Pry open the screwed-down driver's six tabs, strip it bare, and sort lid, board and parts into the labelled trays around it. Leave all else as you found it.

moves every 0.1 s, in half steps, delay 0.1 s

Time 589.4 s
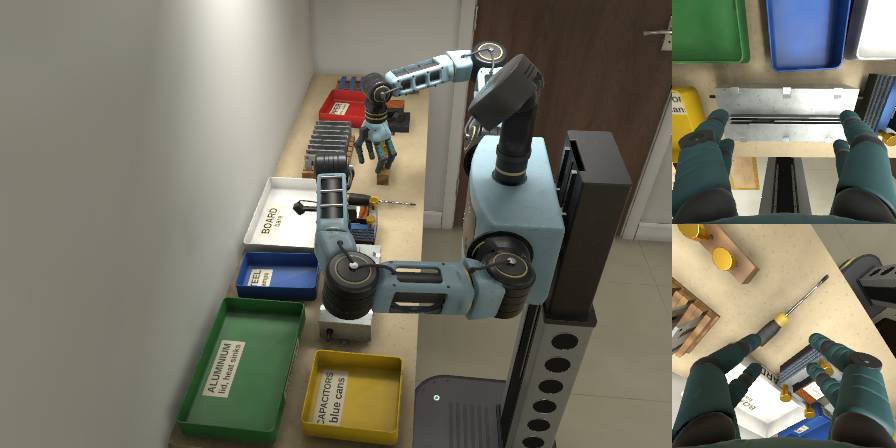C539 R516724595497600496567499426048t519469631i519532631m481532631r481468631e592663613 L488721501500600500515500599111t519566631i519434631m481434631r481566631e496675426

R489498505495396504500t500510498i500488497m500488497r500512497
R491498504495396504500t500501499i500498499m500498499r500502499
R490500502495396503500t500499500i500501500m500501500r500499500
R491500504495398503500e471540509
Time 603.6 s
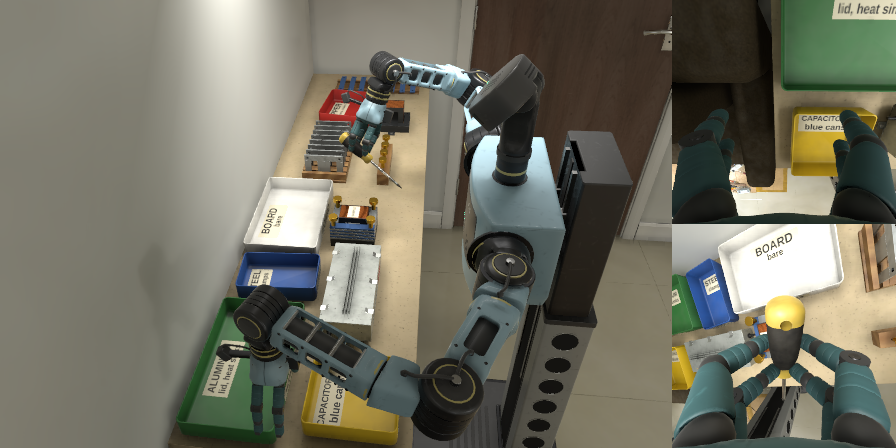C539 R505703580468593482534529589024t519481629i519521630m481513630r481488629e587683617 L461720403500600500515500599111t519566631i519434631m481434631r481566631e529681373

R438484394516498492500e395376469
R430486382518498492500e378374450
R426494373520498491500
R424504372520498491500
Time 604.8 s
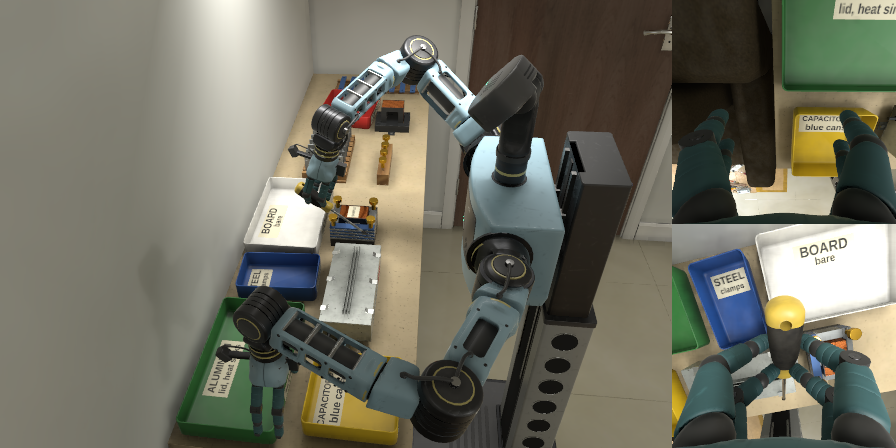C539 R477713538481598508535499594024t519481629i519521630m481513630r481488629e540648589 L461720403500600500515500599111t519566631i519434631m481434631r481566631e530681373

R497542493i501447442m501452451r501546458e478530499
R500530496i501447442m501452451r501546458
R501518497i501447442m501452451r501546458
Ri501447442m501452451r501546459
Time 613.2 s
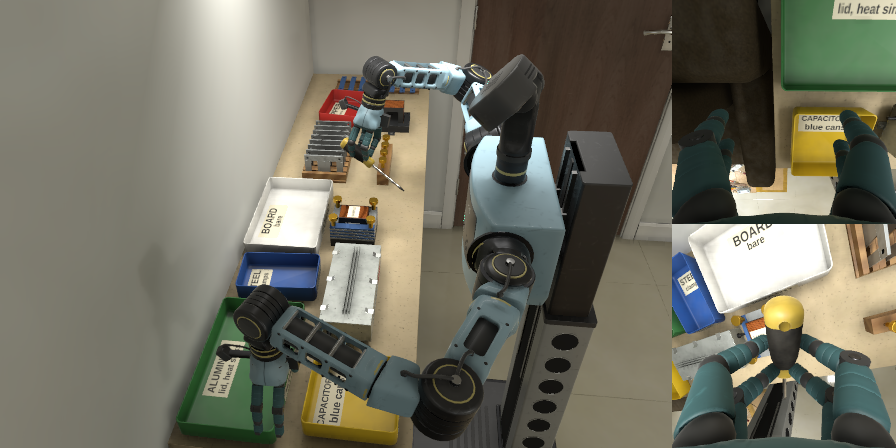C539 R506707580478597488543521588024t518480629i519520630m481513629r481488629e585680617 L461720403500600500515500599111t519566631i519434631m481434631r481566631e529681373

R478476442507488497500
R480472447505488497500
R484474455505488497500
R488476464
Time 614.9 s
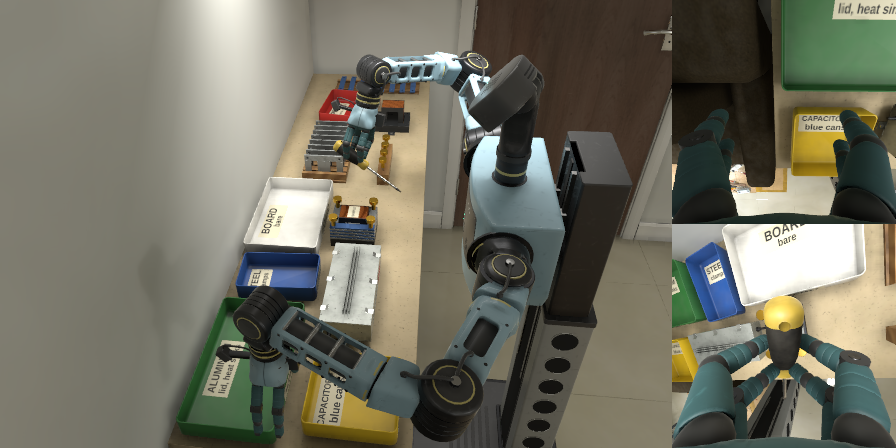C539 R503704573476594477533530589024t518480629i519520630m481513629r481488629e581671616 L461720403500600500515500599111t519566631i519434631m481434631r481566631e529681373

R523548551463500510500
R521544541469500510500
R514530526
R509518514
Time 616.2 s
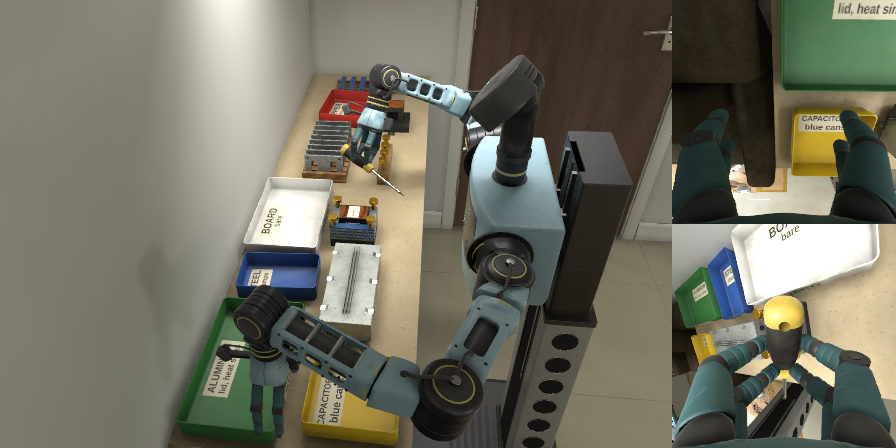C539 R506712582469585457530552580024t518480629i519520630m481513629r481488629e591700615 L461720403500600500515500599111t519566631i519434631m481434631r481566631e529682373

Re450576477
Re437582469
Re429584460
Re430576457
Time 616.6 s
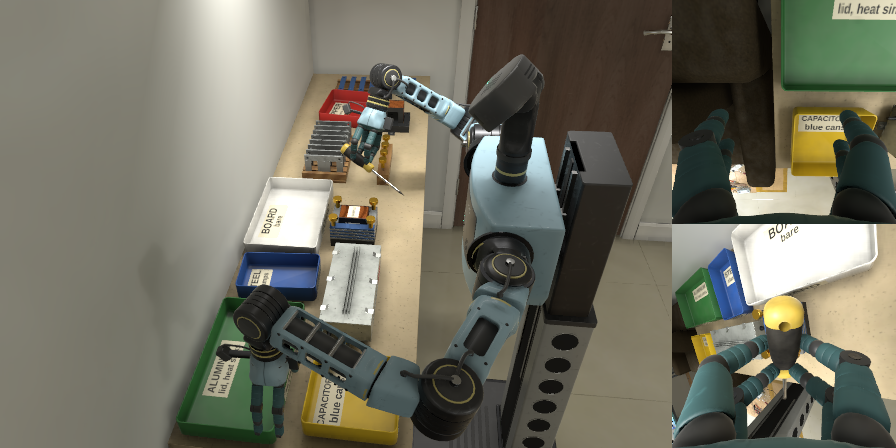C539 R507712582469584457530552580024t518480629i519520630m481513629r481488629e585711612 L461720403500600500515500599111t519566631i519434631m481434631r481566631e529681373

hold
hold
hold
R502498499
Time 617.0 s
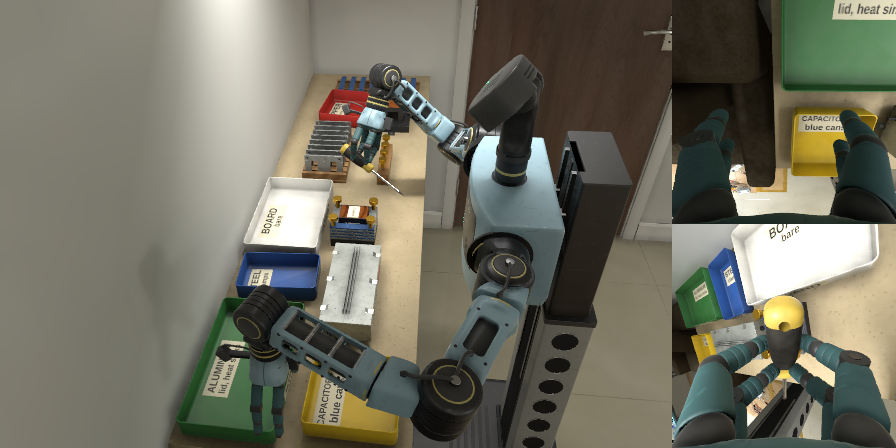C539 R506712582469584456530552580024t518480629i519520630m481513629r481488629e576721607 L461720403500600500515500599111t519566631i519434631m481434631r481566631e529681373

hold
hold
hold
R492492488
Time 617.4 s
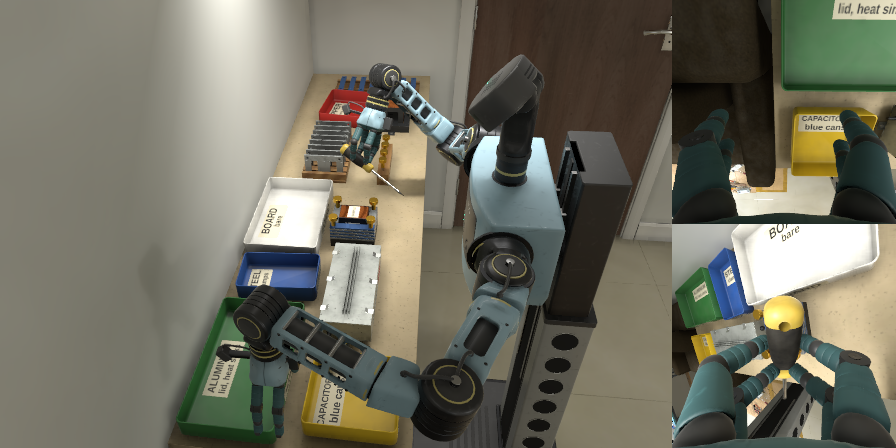C539 R506712582469585457530552580024t518480629i519520630m481513629r481488629e576721607 L461720403500600500515500599111t519566631i519434631m481434631r481566631e529681373

R478484475e495460522
R459472453e489426538
R443464434500500500500e481398544
R436460417502500499500e448402531
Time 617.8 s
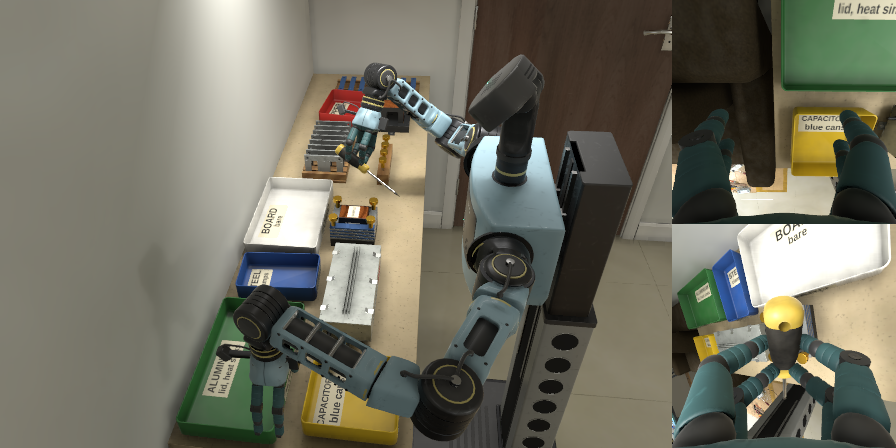C539 R502710577469585457530551580024t518480629i519520630m481513629r481488629e575716609 L461720403500600500515500599111t519566631i519434631m481434631r481566631e529681373

R429460403505502497500
R427466388522502494500e359446472
R423472377537500490500e333438449
R427484371551500487500e332422432
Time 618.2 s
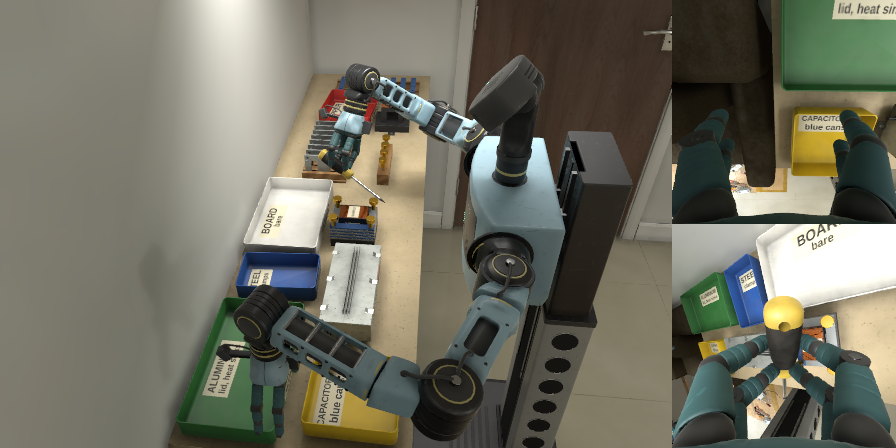C539 R491704563472588462532546583024t518480629i519520630m481513629r481488630e563704612 L461720403500600500515500599111t519566631i519434631m481434631r481566631e529682373

R435500374559500488500e345410417
R448522387560500488500e373408415
R458542405557500489500e397420415
R468560426545500492500e430438435
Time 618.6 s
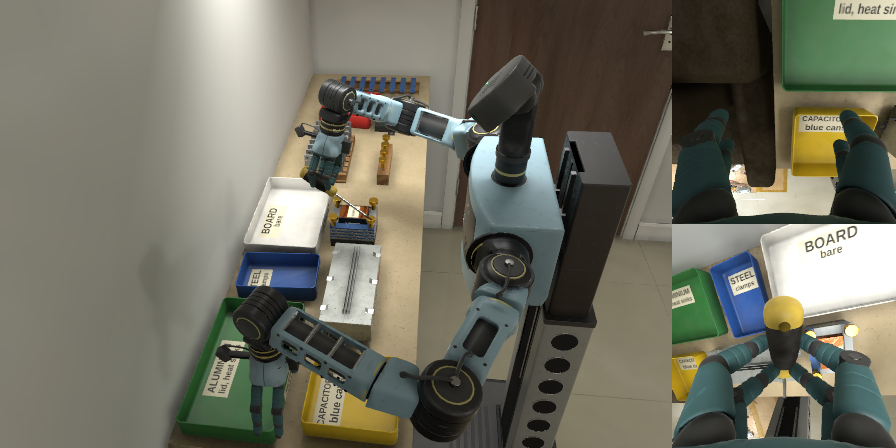C539 R480706544481598489534517593024t518480629i519520630m481513629r481488630e538693601 L461720403500600500515500599111t519566631i519434631m481434631r481566631e530681373

R478570446529502496500e459456455 Le496500502
R487568466515500500500e480470476
R493560481e494480492
R498546490e500490500
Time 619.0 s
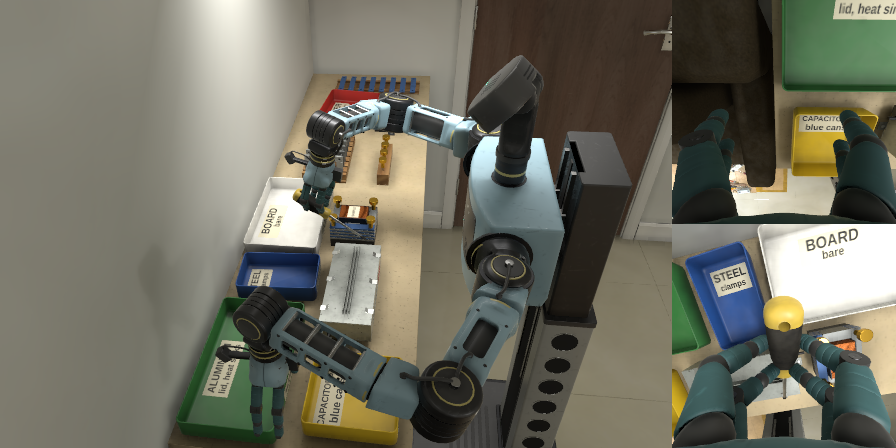C539 R476716536484599506534500594024t518480629i519520630m481513629r481488630e529684592 L461720403500600500515500599111t519566631i519434631m481434631r481566631e530682373

R500534496500500500500
hold
hold
hold
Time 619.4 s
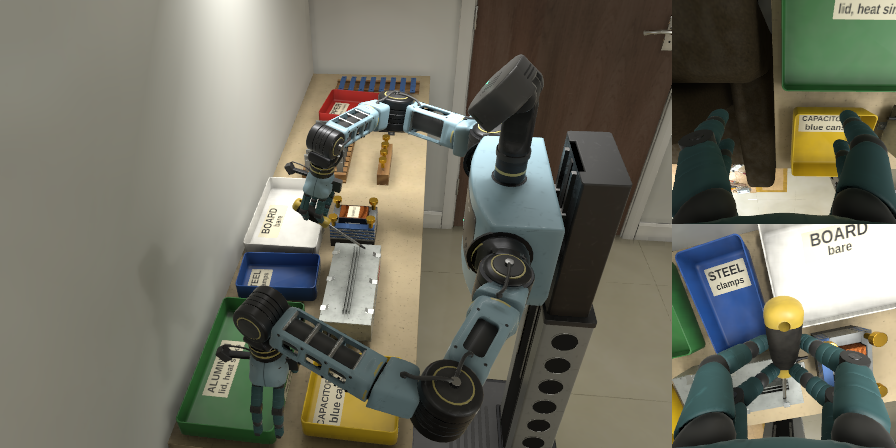C539 R476721535484598506534500594024t518480629i519520630m481513629r481488630e529683592 L461720403500600500515500599111t519566631i519434631m481434631r481566631e530681373

R503500501
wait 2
R507504501
R512510501498502501500
R518514501
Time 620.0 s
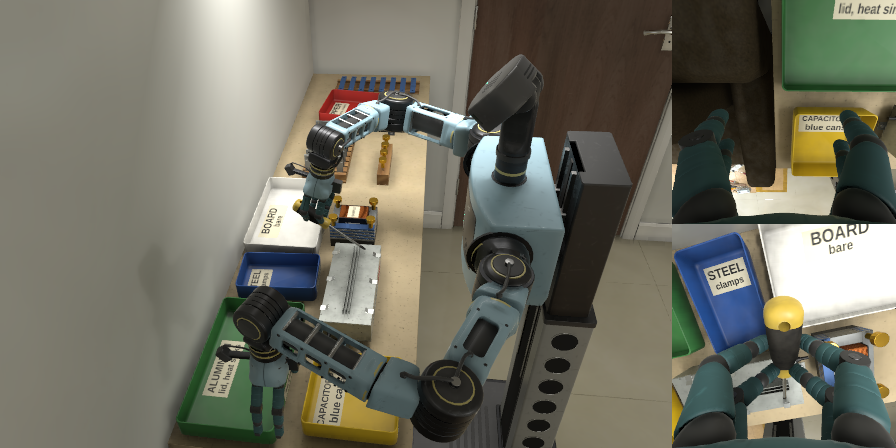C539 R476722535484599506534500594024t518480629i519520630m481513629r481488630e529683593 L461720403500600500515500599111t519566631i519434631m481434631r481566631e530681373

R520518500
R522522499498500496500
R520526500497500495500
R514526502497500488500
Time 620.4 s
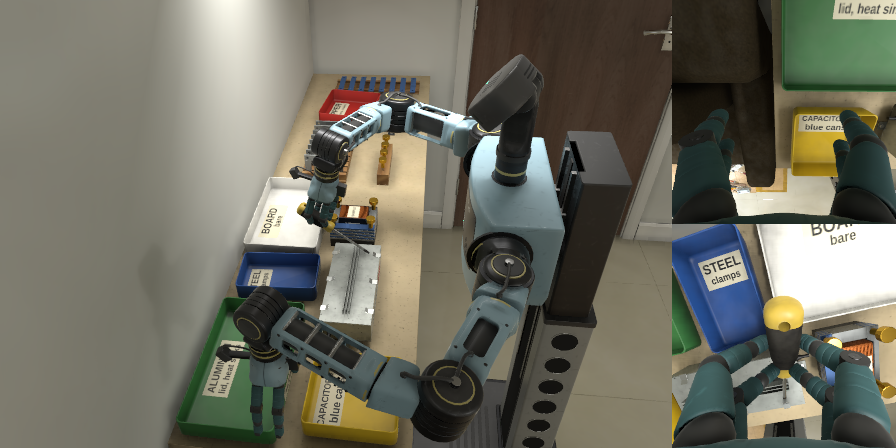C539 R479725535484599505535501594024t518480629i519520630m481513629r481488630e530685594 L461720403500600500515500599111t519566631i519434631m481434631r481566631e530681373

R509526505495500485500
R499530507491500476500
R493536508488500468500
R488540508485500463500
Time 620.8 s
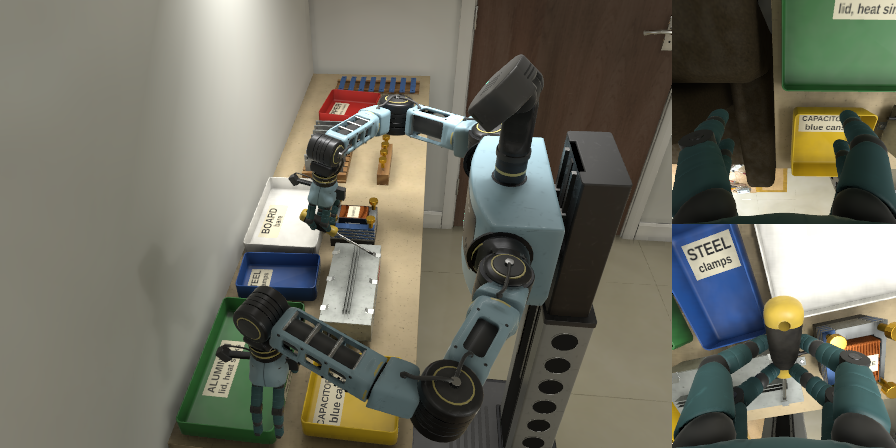C539 R480730535494600502535500594024t518480629i519520630m481513629r481488630e530687594 L461720403500600500515500599111t519566631i519434631m481434631r481566631e530681373

R488542508484500461500
R496540506487500462500
R506534504488500468500
R518526501492500477500
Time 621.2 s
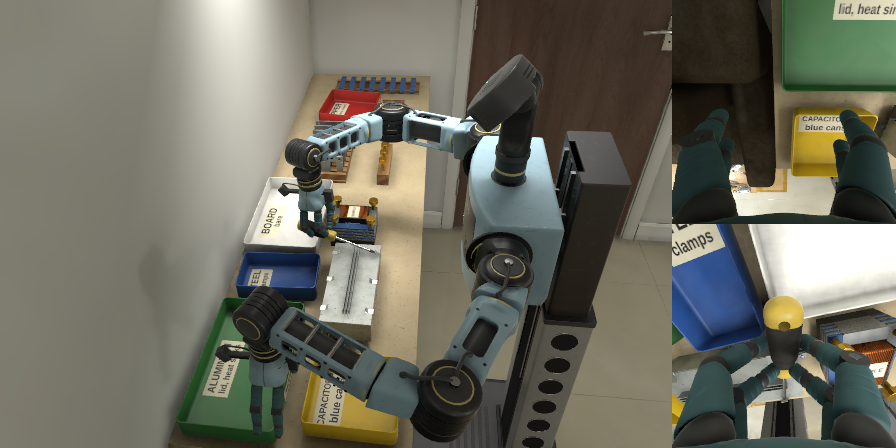C539 R478735536514599494535501593024t518480629i519520630m481513629r481488630e528690590 L461721403500600500515500599111t519566631i519434631m481434631r481566631e530681373

R530518497
R540512495i500449440m500453453
R540504495
R520484495504498509500
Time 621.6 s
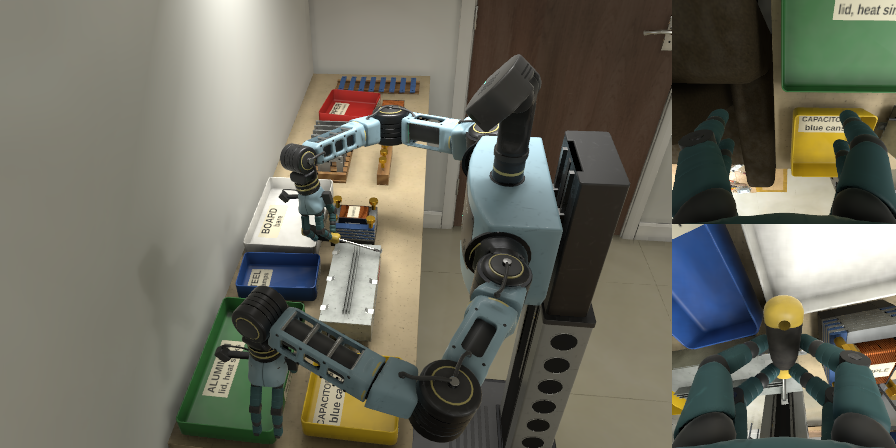C539 R481738536522597491536501593024t518480629i519520630m481513629r481488630e528692590 L461720403500600500515500599111t519566631i519434631m481434631r481566631e530681372

R496462495507498521500
R478444477513498534500
R467434453515500542500
R467432418516500545500
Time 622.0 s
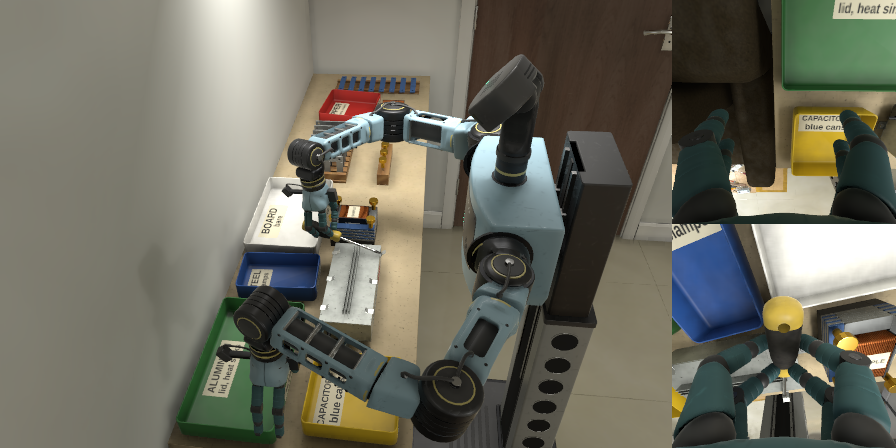C539 R480733534512599495535500594024t518480629i519520630m481512629r481488630e528690591 L461720403500600500515500599111t519566631i519434631m481434631r481566631e530681373

R469436395516500545500
R476450390513500538500
R482464403510500531500
R485480430
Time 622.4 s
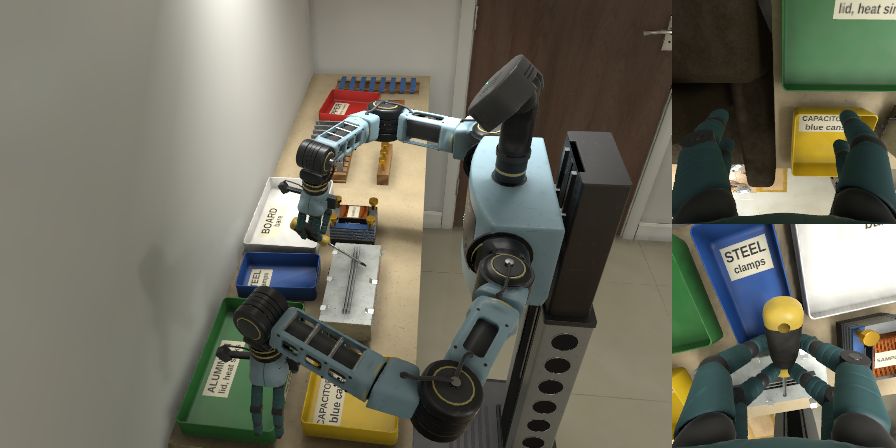C539 R474724519490599504535500594024t518480629i519520630m481512629r481488630e522684582 L461720403500600500515500599111t519566631i519434631m481434631r481566631e530681373

R492490458
R495498480
hold
Rt500540474m500454455
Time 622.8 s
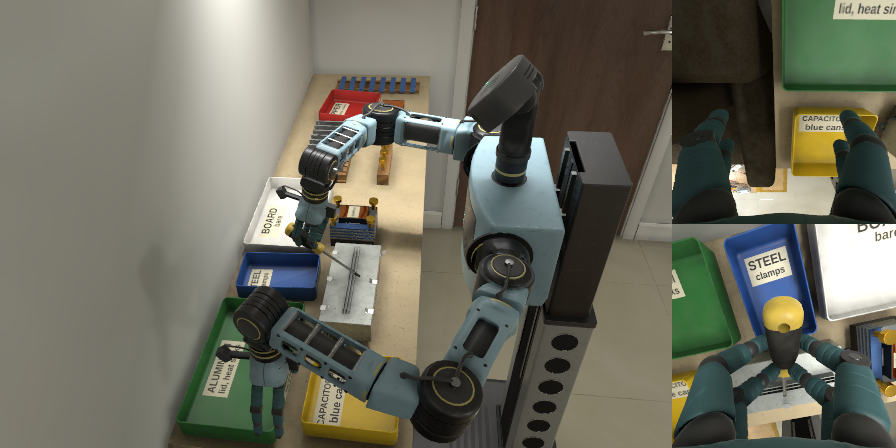C539 R472722512484599506535500594024t518480629i519520630m481512629r481488630e519682575 L461720403500600500515500599111t519566631i519434631m481434631r481566631e530681373

hold
hold
R509502500499500498500
R513506500498500496500
R519510498
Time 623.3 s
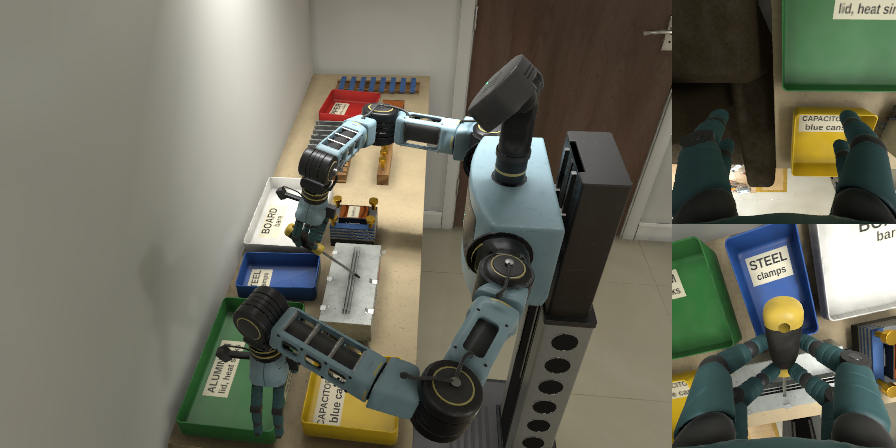C539 R472723512484599505535501594024t519480629i519520630m481512629r481488630e518682575 L461720403500600500515500599111t519566631i519434631m481434631r481566631e530681373

R522514499
R522520499498500496500
R520526500497500495500
R514526502495500489500
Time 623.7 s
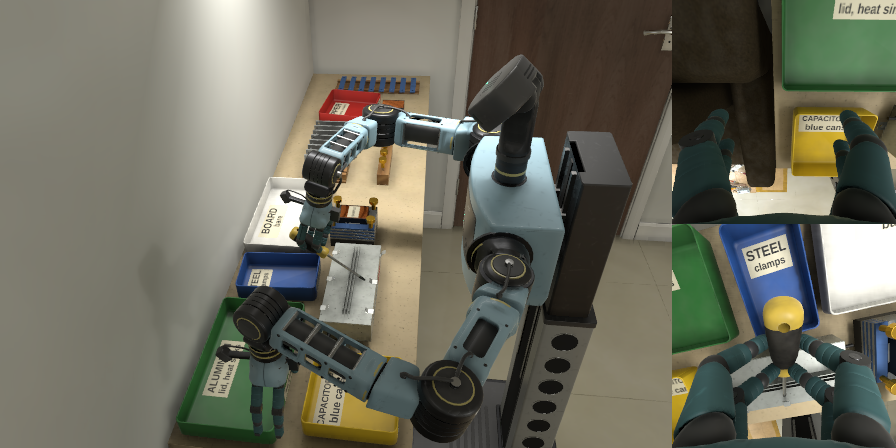C539 R475725511486599505535501594024t519480629i519520630m481512629r481488630e519683575 L461720403500600500515500599111t519566631i519434631m481434631r481566631e530681373

R509526505495500485500
R499530507491500476500
R493538508489500467500
R488540508487500462500
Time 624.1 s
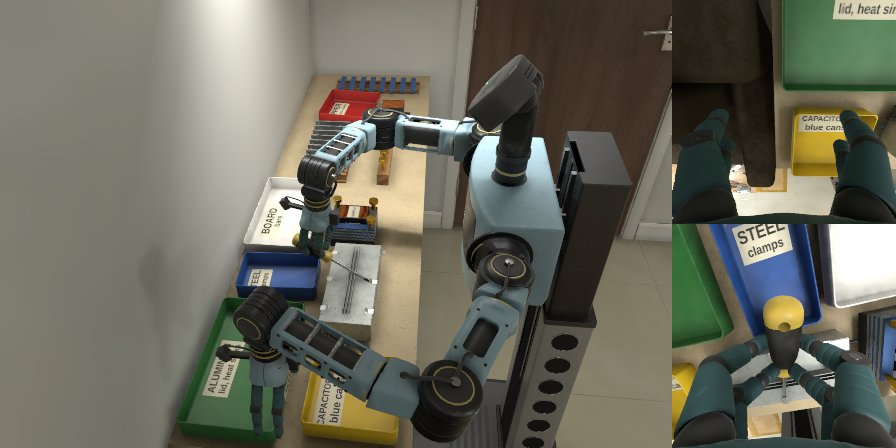C539 R476729512496600501535501594024t519480629i519520630m481512629r481488630e519686576 L461720403500600500515500599111t519566631i519434631m481434631r481566631e530681373

R488542508484500461500
R496540506486500465500
R506536504488500470500
R521526502493500479500
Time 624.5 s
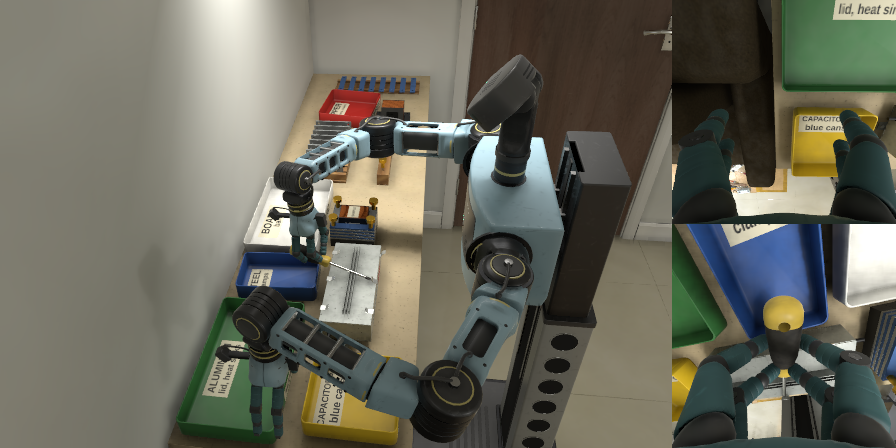C539 R474735513516598493536501593024t519480629i519520630m481512629r481488630e518690572 L461721403500600500515500599111t519566631i519434631m481434631r481566631e530681373

R532518498
R540512495497498493500
R540504495499498498500
R518484496505498511500
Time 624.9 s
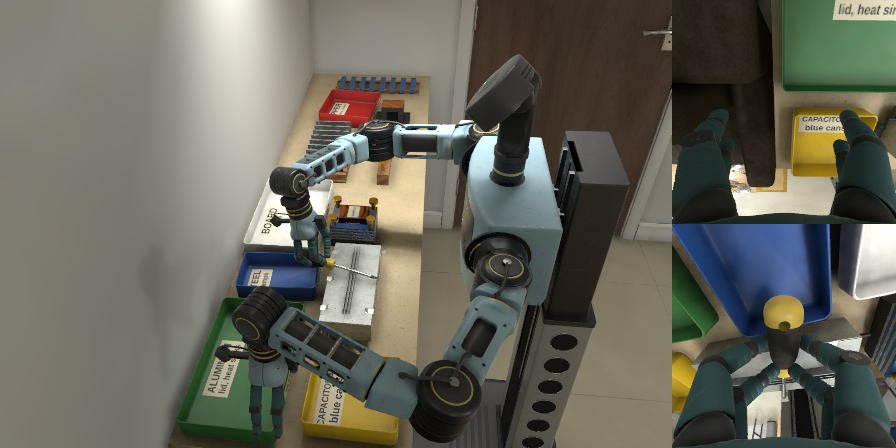C539 R477738512525596490536501593024t519480629i519520630m481512629r481488630e518693572 L461720403500600500515500599111t519566631i519434631m481434631r481566631e530681372

R496462495508498523500
R478444477514498535500
R467434453515500542500
R468432420516500545500
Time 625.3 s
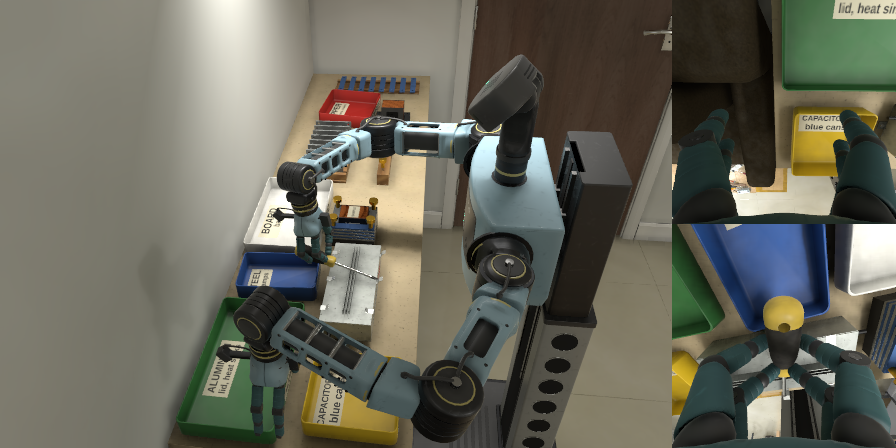C539 R477733511514599495535500594024t519480629i519520630m481512629r481488630e518690573 L461720403500600500515500599111t519566631i519434631m481434631r481566631e530681373

R470436397516500545500
R477450392513500538500
R480466404510500531500
R485480430
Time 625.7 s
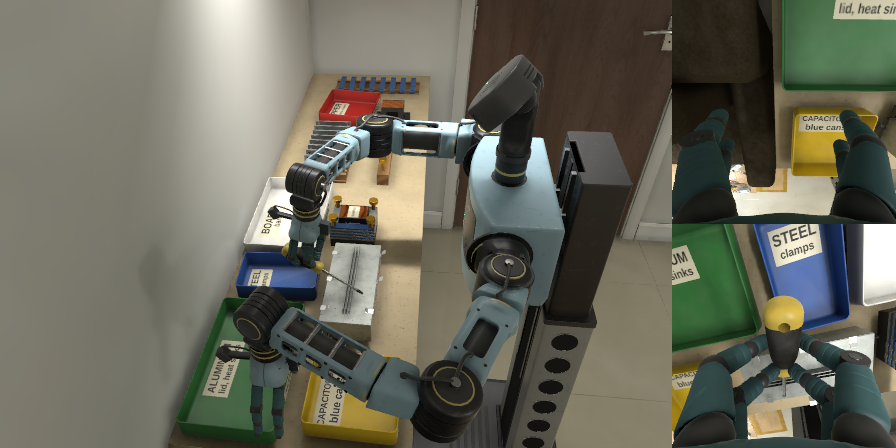C539 R471724496492600503535500594024t519480629i519520630m481512629r481488630e515682561 L461720403500600500515500599111t519566631i519434631m481434631r481566631e530681373

R491490456
hold
hold
hold
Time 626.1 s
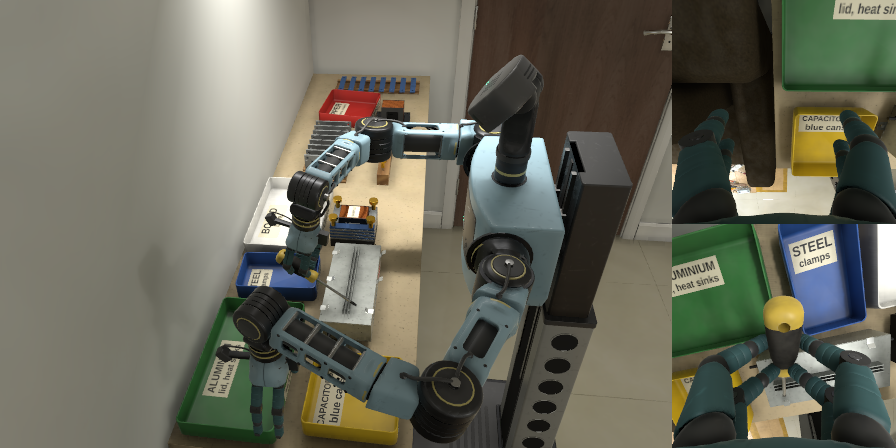C539 R469722489486599505535500594024t519480629i519520630m481512629r481488630e514680552 L461720403500600500515500599111t519566631i519434631m481434631r481566631e529681373

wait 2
R506504499
R511508499
R515512500
R520516500
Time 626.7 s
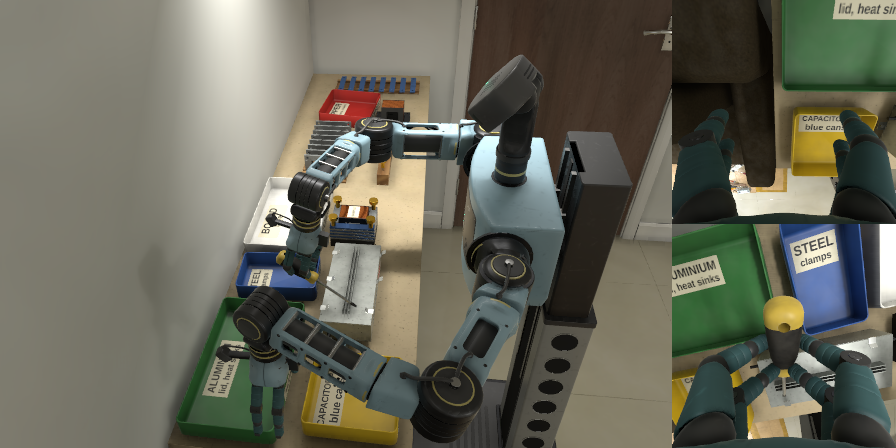C539 R469723488486599505535500594024t519480629i519520630m481512629r481488630e514680552 L461720403500600500515500599111t519566631i519434631m481434631r481566631e530681373

R522520499499500498500
R520526500497500495500
R514526502496500491500
R509526505493500485500
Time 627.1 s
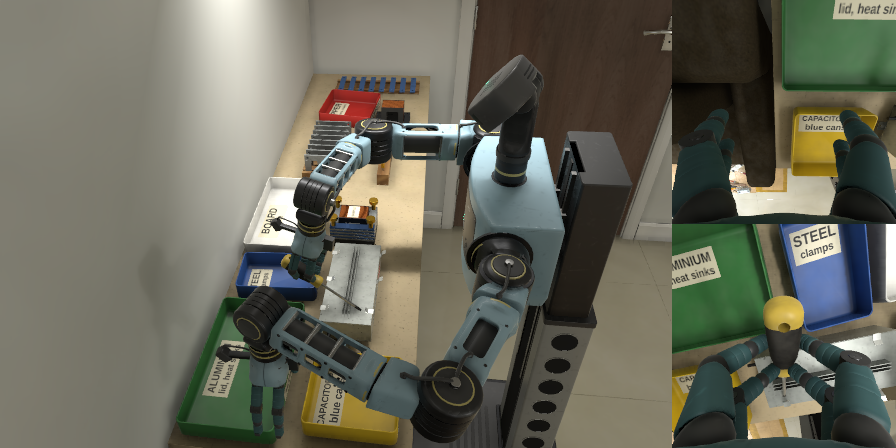C539 R472726488487599505535500594024t519480629i519520630m481512629r481488630e514681553 L461720403500600500515500599111t519566631i519434631m481434631r481566631e530681373

R499530507491500476500
R493538508488500468500m500454456
R489542509487500462500
R489542509484500461500
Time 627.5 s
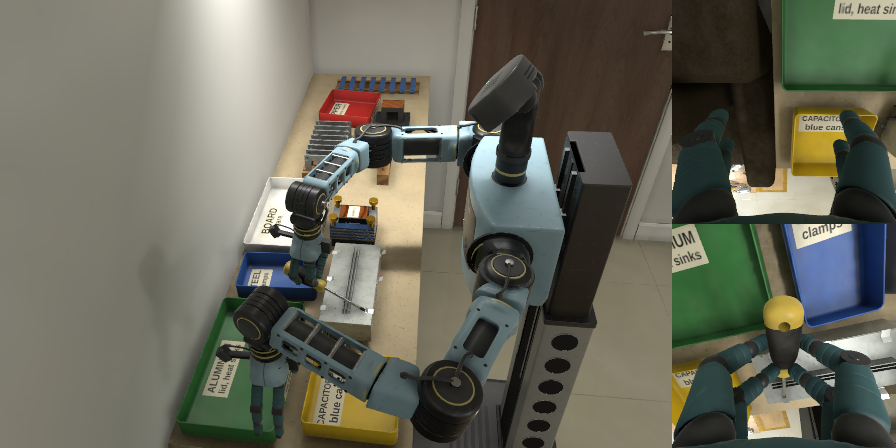C539 R472730488498600500535501594024t519480629i519520630m481512629r481488630e513685553 L461720403500600500515500599111t519566631i519434631m481434631r481566631e530681373

R496542506486500465500
R506536504488500470500
R520526500493500479500
R531518497
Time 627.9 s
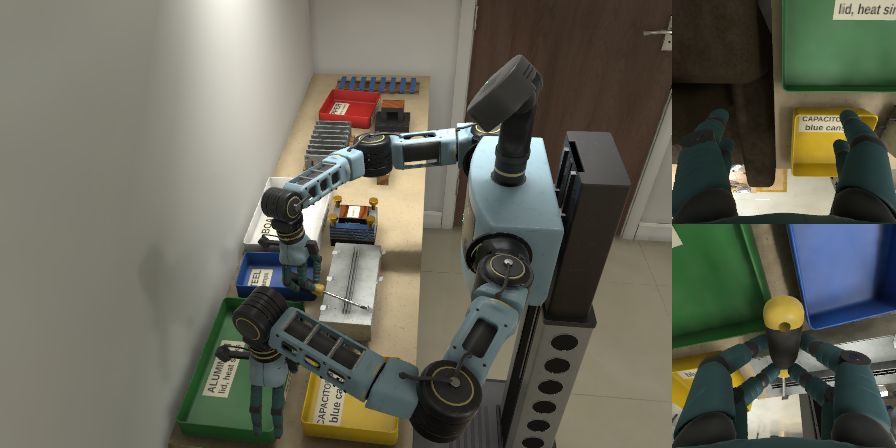C539 R470736489518598492536501593024t519480629i519520630m481512629r481488630e513689549 L461721403500600500515500599111t519566631i519434631m481434631r481566631e530681373

R540512495497498495500
R541504494499498498500
R533488496
R521464497
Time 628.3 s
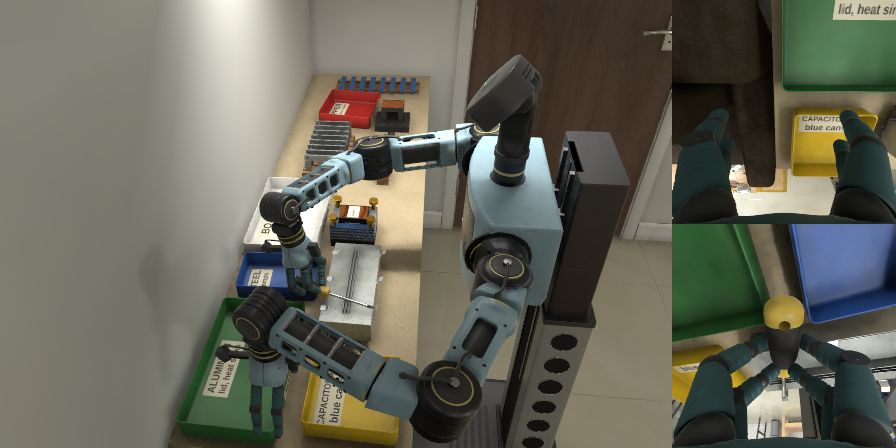C539 R474738489525596489536501593024t519480629i519520630m481512629r481488630e514691551 L461720403500600500515500599111t519566631i519434631m481434631r481566631e530681372

R513428499502492504500
R510398498502486504500
R517386494503468505500e499418478
R526394490501452506500e503408477
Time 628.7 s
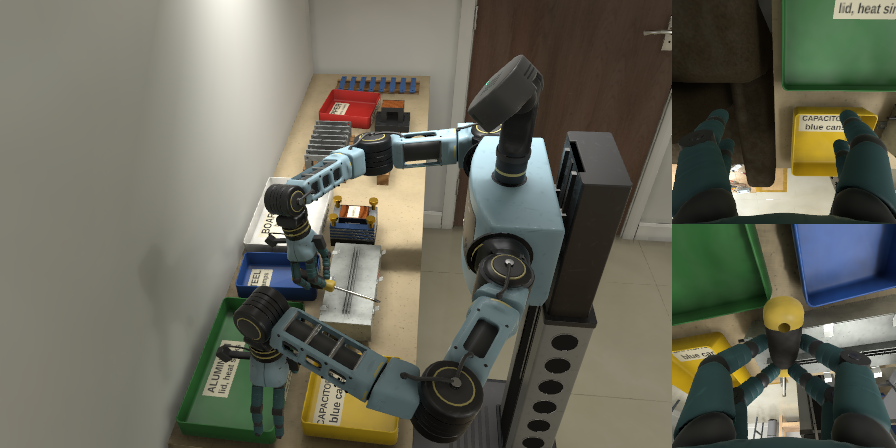C539 R477730488524597490533501594024t519480629i519520630m481512629r481488630e513688551 L461720403500600500515500599111t519566631i519434631m481434631r481566631e530681373

R536422483501428511500e507412477
R545452479501408511500e510434478
R554476475498390514500e510444482
R559490475496380515500e507462490
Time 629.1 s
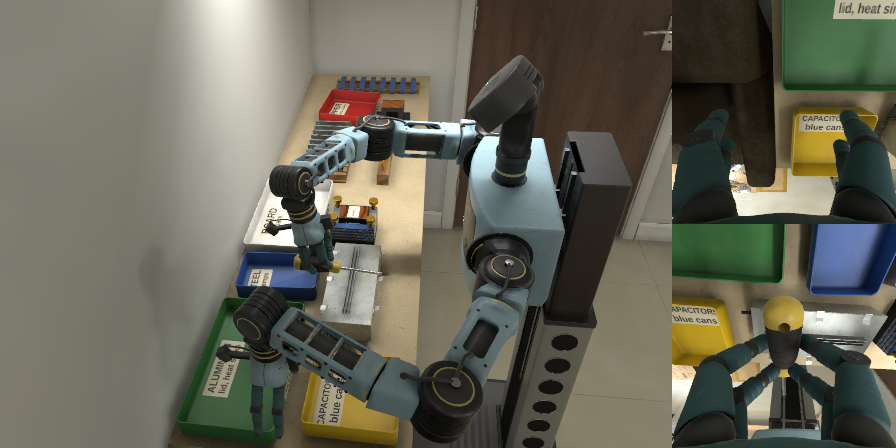C539 R481716486521598499501501600024t519480629i519520630m481512629r481488630e514675548 L461720403500600500515500599111t519566631i519434631m481434631r481566631e530682373

R563496473493374514500e505478496
R563498473491370513500e503490501
R564498473488370512500
R563498473485370511500
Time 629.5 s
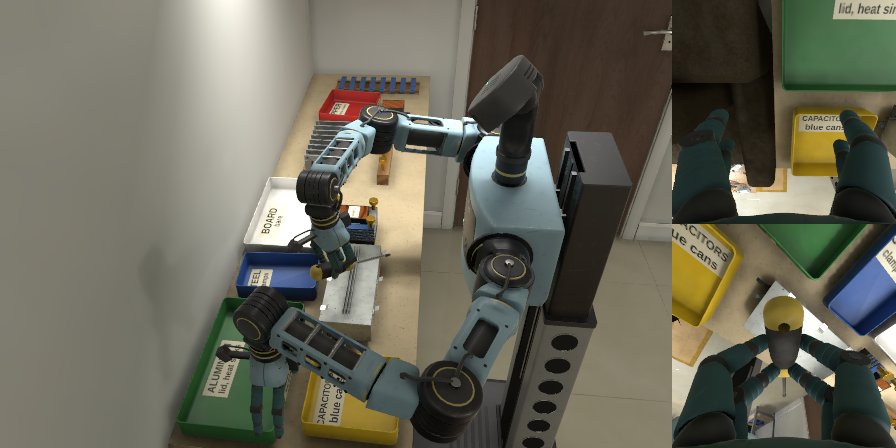C539 R490715482511599507440501580024t519480629i519520630m481512629r481488630e515670547 L461720403500600500515500599111t519566631i519434631m481434631r481566631e529682373

R563498473484370508500
R562498476484370503500
R563498473483370501500
R561500474483370497500m500454457r500546459
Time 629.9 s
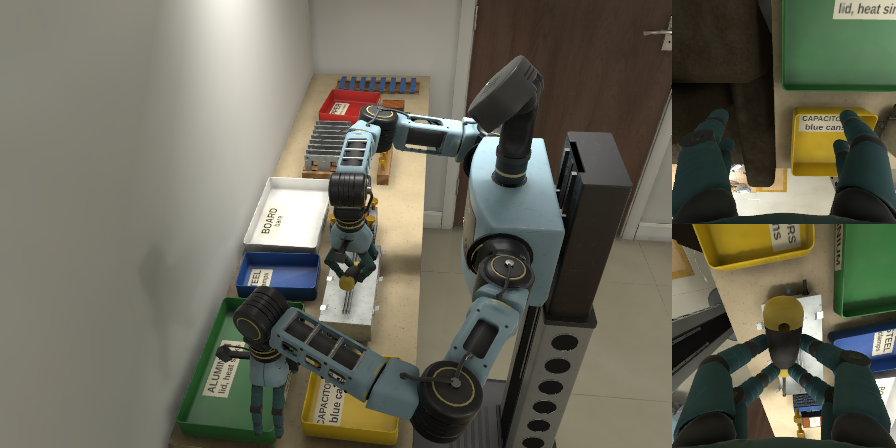C539 R499715477502600503402501522024t519480629i519520630m481512629r481488630e515670549 L461720403500600500515500599111t519566631i519434631m481434631r481566631e529682373

R561500474482370495500
R561498474483370492500
R557498476484376490500
R553498476489384490500
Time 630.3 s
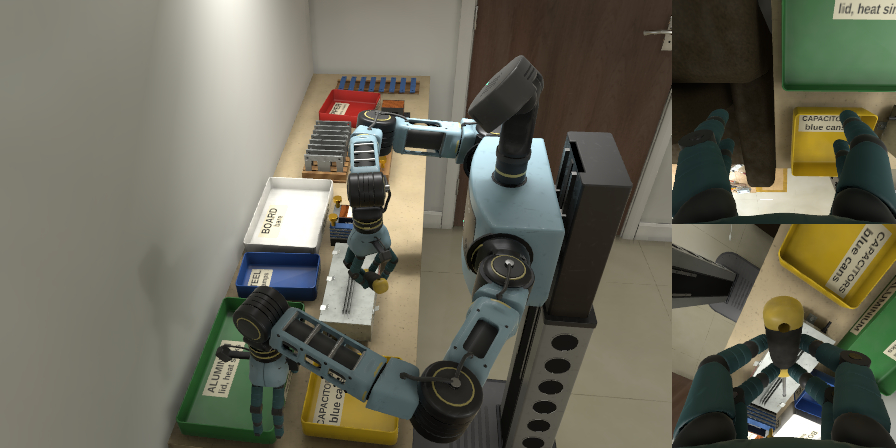C539 R508715472504600496411501454024t519480629i519520630m481512629r481488630e514674550 L461720403500600500515500599111t519566631i519434631m481434631r481566631e529682373

R545500479491400489500
R536502483494420492500
R528518489495444494500
R517534494497464495500
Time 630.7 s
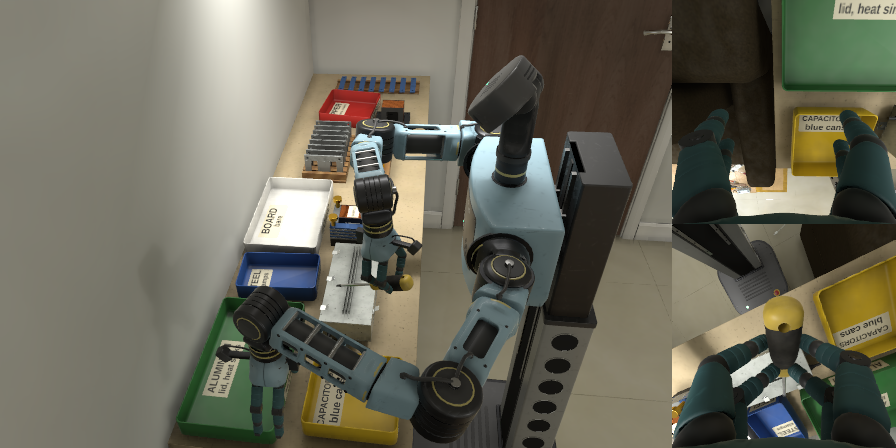C539 R515715468512599494450501413024t519480629i519520630m481512629r481488630e514678546 L461720403500600500515500599111t519566631i519434631m481434631r481566631e529682373

R511542499
R507536501
R503524503
R503512501
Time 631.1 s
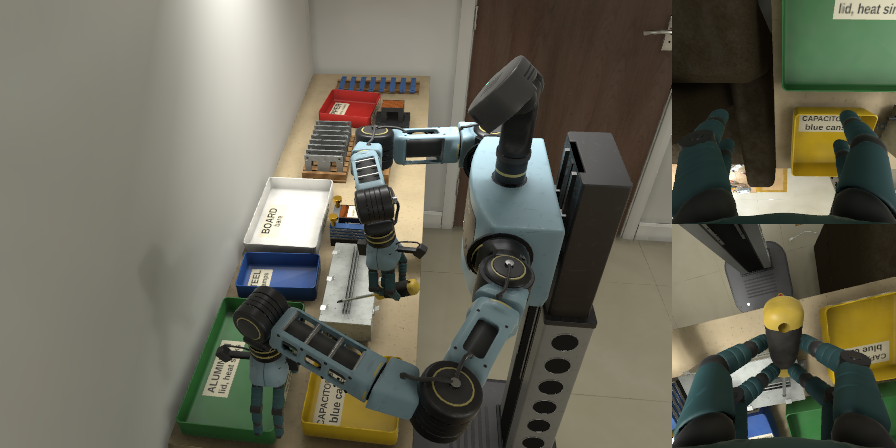C539 R517721468515599495465501407024t519480629i519520630m481512629r481488630e513681545 L461720403500600500515500599111t519566631i519434631m481434631r481566631e529682373

hold
hold
hold
R499502503499500503500
R495506504500500504500
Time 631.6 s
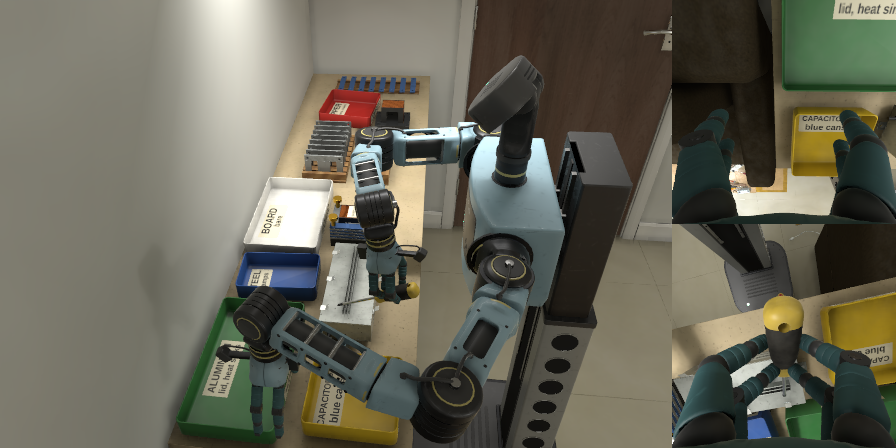C539 R517722467515599495465501406024t519480629i519520630m481512629r481488630e513682545 L461720403500600500515500599111t519566631i519434631m481434631r481566631e529682373

R489510505
R486514504
R484520503500500504500
R486524502502500508500
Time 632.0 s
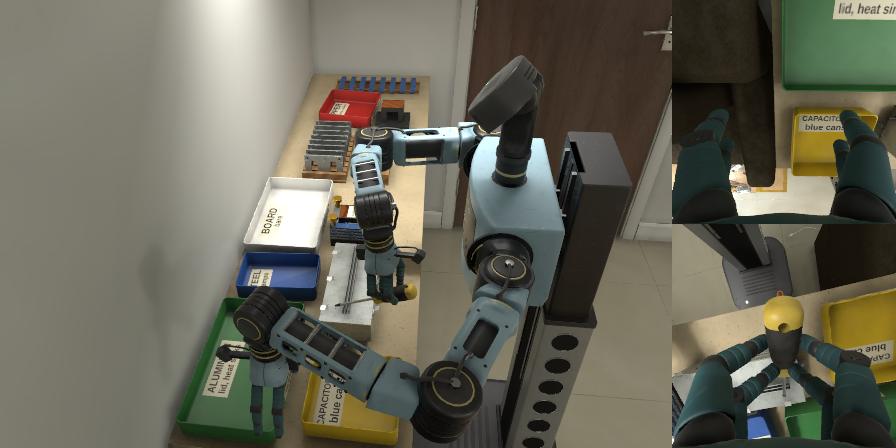C539 R516724468514599495465501406024t519480629i519520630m481512629r481488630e513682546 L461720403500600500515500599111t519566631i519434631m481434631r481566631e529682373

R490526502503500512500
R496526500505500515500
R505530497509500524500
R514536496511498534500
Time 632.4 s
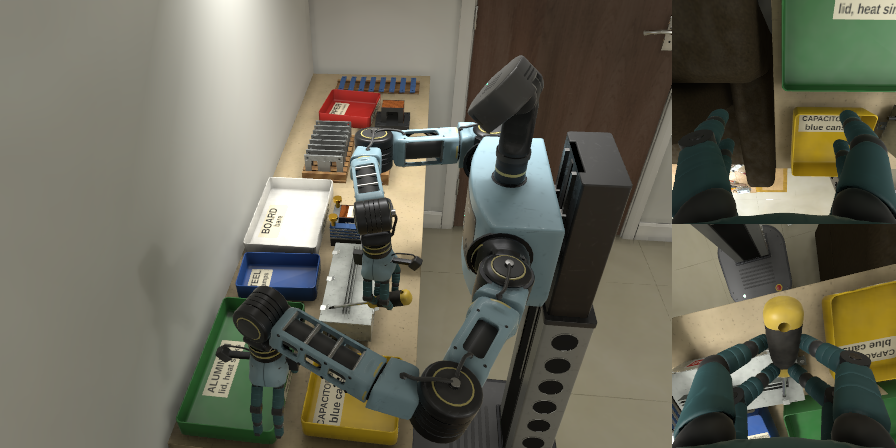C539 R513728468509600497465500406024t519480629i519520630m481512629r481488630e513683545 L461720403500600500515500599111t519566631i519434631m481434631r481566631e529682373

R517540494514500540500
R515542495514500540500
R507538497512500536500
R497534499510500531500
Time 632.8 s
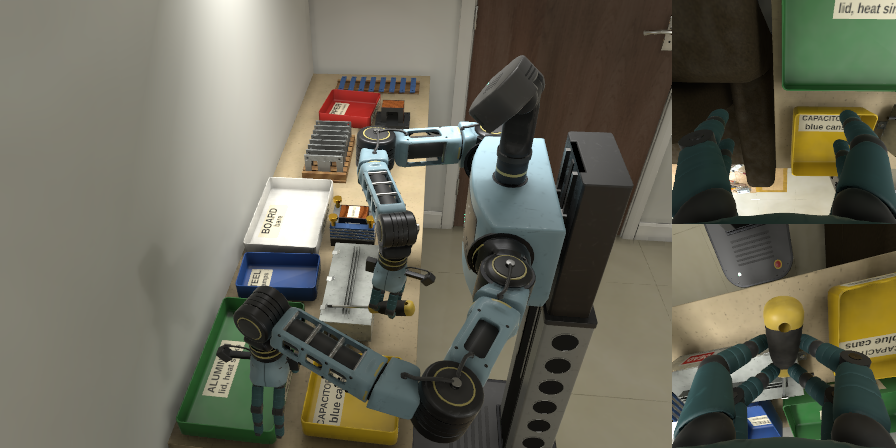C539 R515733467490599504465501406024t519480629i519520630m481512629r481488630e514680541 L461720403500600500515500599111t519566631i519434631m481434631r481566631e529682373

R486526502507500521500t500540473m501454458
R474518505504500514500
R464512508
R465506510
